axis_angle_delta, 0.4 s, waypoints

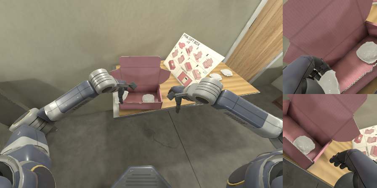R 449 -173 913, 1 1 -100, 99 17 1, 95, tips 15 -8 124, 21 102 125, 4 102 126, -13 103 121, -28 100 104. L 494 99 911, -1 -3 -100, -99 13 0, 70, tips 15 -4 124, 21 -88 125, 4 -90 125, -13 -86 122, -27 -85 109. Base. Head 0 49. Camera 111 -1 1365, 66 0 -75, 0 -100 0

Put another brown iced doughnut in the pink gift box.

right position: -1.5 -1.7 0.1; rotation: -0.81 0.41 0.43 1.2; gripper: 9.6; thumb: 0.0 -0.3 0.0; index: 0.0 0.2 0.0; middle: 0.0 0.3 0.0; ring: 0.0 0.4 0.0; little: 0.0 0.3 -0.2
left position: 6.1 -5.1 -1.8; rotation: -0.61 -0.01 0.79 2.4; gripper: 6.7; thumb: -0.1 -0.3 0.0; index: 0.0 0.0 0.0; middle: 0.0 0.0 0.0; ring: 0.0 0.2 0.0; little: 0.0 -0.1 0.0
base: 0.0 0.0 0.0
